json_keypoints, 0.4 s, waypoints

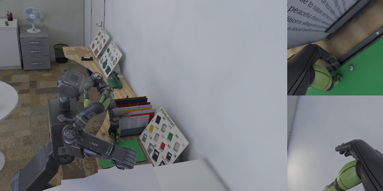R 140 -298 1511, 32 76 56, 75 -56 34, 96, tips 15 -12 123, 21 106 124, 4 106 125, -13 107 122, -28 104 102. L 384 112 829, -3 -71 -71, -2 -71 71, 9, tips 16 -36 123, 23 -59 125, 8 -59 125, -10 -43 56, -22 -42 51. Base. Camera -91 -1352 2117, 35 80 -50, 93 -34 10
{"right": {"points": [101.6, -389.4, 1444.1, 96.0, -265.1, 1491.9, 183.6, -330.4, 1531.1], "thumb": [14.9, -12.0, 123.1], "index": [21.1, 105.6, 124.2], "middle": [3.9, 106.3, 125.3], "ring": [-12.5, 106.7, 121.6], "little": [-28.1, 104.4, 102.2]}, "left": {"points": [387.2, 196.6, 913.6, 383.7, 101.7, 838.9, 384.3, 122.0, 818.6], "thumb": [15.5, -35.6, 123.3], "index": [22.9, -59.4, 125.0], "middle": [8.4, -59.2, 125.2], "ring": [-9.8, -42.8, 55.6], "little": [-21.6, -41.6, 51.0]}, "base": [0.0, 0.0, 0.000]}

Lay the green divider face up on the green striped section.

{"right": {"points": [101.7, -389.3, 1444.2, 96.1, -265.0, 1491.8, 183.6, -330.2, 1531.2]}, "left": {"points": [384.6, 197.9, 918.8, 381.6, 105.3, 841.3, 382.3, 125.8, 822.0], "thumb": [15.5, -36.6, 123.3], "index": [23.2, -60.0, 125.0], "middle": [8.4, -59.4, 125.1], "ring": [-9.9, -43.1, 55.2], "little": [-21.0, -40.7, 51.7]}, "base": [-0.2, 0.1, 0.000]}
